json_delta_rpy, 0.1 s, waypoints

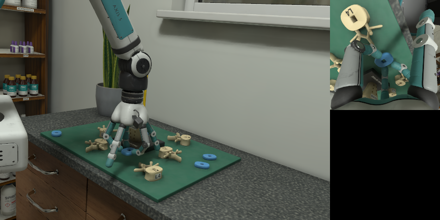R 448 53 52, 0 0 -100, -37 93 0, 31, tips 0 -25 133, 102 -33 139, 13 18 133, -14 19 133, -95 -31 143. Base. Camera 87 -687 391, 52 82 -24, 85 -51 10

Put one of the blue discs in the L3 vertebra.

{"arm": {"position": {"x": 66.5, "y": 9.7, "z": 21.7}, "rotation": {"roll": 0.3, "pitch": -0.2, "yaw": 1.2}, "grip": 0.11, "thumb": {"thumb_x": 0.0, "thumb_y": 3.7, "thumb_z": -2.0}, "index": {"index_x": 0.4, "index_y": 0.0, "index_z": -0.1}, "middle": {"middle_x": -1.3, "middle_y": -2.8, "middle_z": -2.3}, "ring": {"ring_x": 1.4, "ring_y": -3.7, "ring_z": -2.0}, "little": {"little_x": 0.2, "little_y": 0.2, "little_z": -0.1}}, "base": {"forward": 0.4, "left": 0.4, "turn_left": 0.0}}
